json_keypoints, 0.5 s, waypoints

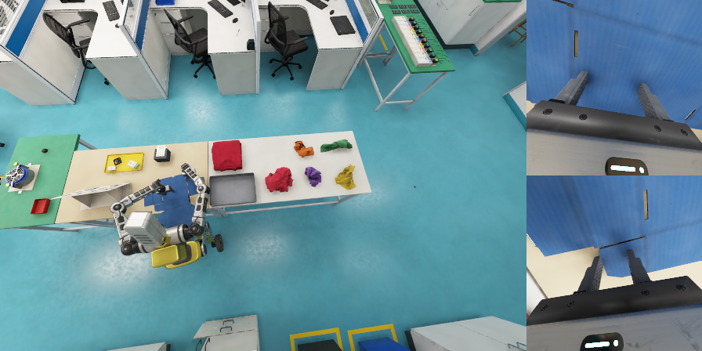R 588 -178 17, 1 7 -100, 0 100 7, 41. L 482 51 15, 1 0 -100, 0 -100 0, 84. Base. Camera -150 -611 1682, 32 -13 -94, -27 -96 4
{"right": {"points": [587.2, -186.9, 137.0, 588.0, -208.6, 15.0, 588.1, -147.3, 19.6]}, "left": {"points": [481.0, 51.4, 134.8, 481.8, -0.6, 14.8, 481.8, 103.5, 14.8]}, "base": [0.0, 0.0, 0.000]}

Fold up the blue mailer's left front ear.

{"right": {"points": [587.4, -183.6, 165.4, 587.5, -192.0, 41.9, 587.3, -132.4, 52.7]}, "left": {"points": [481.3, 51.3, 118.9, 481.5, -1.0, -1.0, 482.1, 103.0, -1.2]}, "base": [-0.2, 0.1, 0.000]}
